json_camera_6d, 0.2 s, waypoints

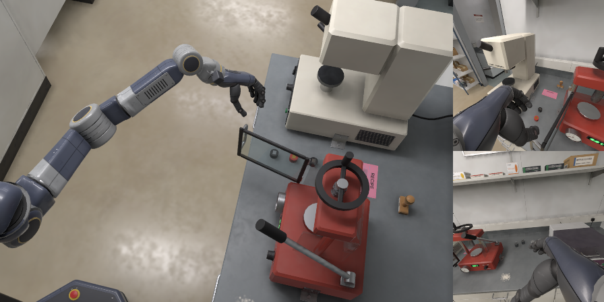R -236 402 822, 42 -14 90, 84 42 -33, 96, tips 15 -12 123, 21 106 124, 4 106 125, -13 107 122, -28 104 102. L 71 -123 1247, 33 78 53, -85 49 -19, 39, tips 15 -20 124, 21 -74 125, 4 -74 126, -12 -75 122, -27 -77 110. Camera 2260, 2 -46 -89
{"right": {"position": [-0.236, 0.402, 0.822], "rotation": [0.336, -0.895, -0.292, 0.845, 0.423, -0.327], "gripper": 0.096, "thumb": [0.015, -0.012, 0.123], "index": [0.021, 0.106, 0.124], "middle": [0.004, 0.106, 0.125], "ring": [-0.013, 0.107, 0.122], "little": [-0.028, 0.104, 0.102]}, "left": {"position": [0.071, -0.123, 1.247], "rotation": [0.415, 0.389, -0.823, -0.847, 0.494, -0.194], "gripper": 0.039, "thumb": [0.015, -0.020, 0.124], "index": [0.021, -0.074, 0.125], "middle": [0.004, -0.074, 0.126], "ring": [-0.012, -0.075, 0.122], "little": [-0.027, -0.077, 0.110]}}

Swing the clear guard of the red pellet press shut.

{"right": {"position": [-0.236, 0.402, 0.822], "rotation": [0.335, -0.895, -0.293, 0.845, 0.423, -0.327], "gripper": 0.096, "thumb": [0.015, -0.012, 0.123], "index": [0.021, 0.106, 0.124], "middle": [0.004, 0.106, 0.125], "ring": [-0.013, 0.107, 0.122], "little": [-0.028, 0.104, 0.102]}, "left": {"position": [0.101, -0.122, 1.278], "rotation": [0.476, 0.267, -0.838, -0.777, 0.573, -0.259], "gripper": 0.039, "thumb": [0.015, -0.020, 0.124], "index": [0.021, -0.074, 0.125], "middle": [0.004, -0.075, 0.126], "ring": [-0.012, -0.075, 0.122], "little": [-0.027, -0.077, 0.110]}}
